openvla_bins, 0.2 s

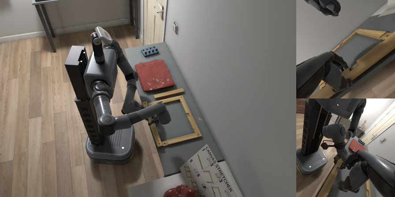R 49 154 1622, -2 60 80, -25 -77 58, 48, tips 16 15 123, 26 79 125, 6 79 125, -16 80 121. L 17 154 1812, 9 58 81, -97 25 -7, 30, tips 17 -24 123, 26 -71 124, 6 -71 124, -15 -70 121. Base. Camera 1575, 2 -61 -79

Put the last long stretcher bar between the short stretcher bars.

128 128 128 128 128 128 126 128 128 128 128 128 128 128 128 128 128 128 128 128 130 130 128 128 128 39 128 128 128 128 128 128 128 128 128 128 128 128 128 128 128
